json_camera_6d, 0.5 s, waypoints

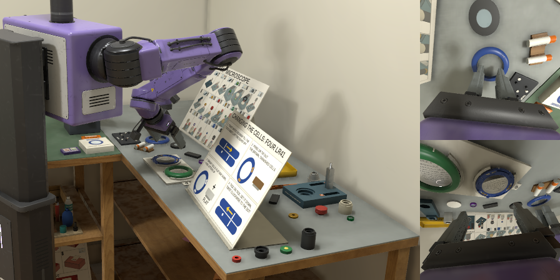R -135 1 2064, 33 59 74, -81 -23 54, 94. L -195 -42 2323, -4 95 32, -78 17 -60, 27. Base. Camera 742, 4 -95 -31
{"right": {"position": [-0.135, 0.001, 2.064], "rotation": [-0.490, 0.774, -0.400, -0.808, -0.231, 0.542], "gripper": 0.094}, "left": {"position": [-0.195, -0.042, 2.323], "rotation": [0.620, 0.271, -0.736, -0.783, 0.167, -0.599], "gripper": 0.027}, "base": [0.000, 0.000, 0.000]}

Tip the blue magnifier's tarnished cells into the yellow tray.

{"right": {"position": [-0.155, 0.035, 2.085], "rotation": [-0.415, 0.817, -0.400, -0.850, -0.192, 0.490], "gripper": 0.094}, "left": {"position": [-0.195, -0.042, 2.323], "rotation": [0.621, 0.269, -0.736, -0.783, 0.166, -0.599], "gripper": 0.027}, "base": [0.000, 0.000, 0.000]}
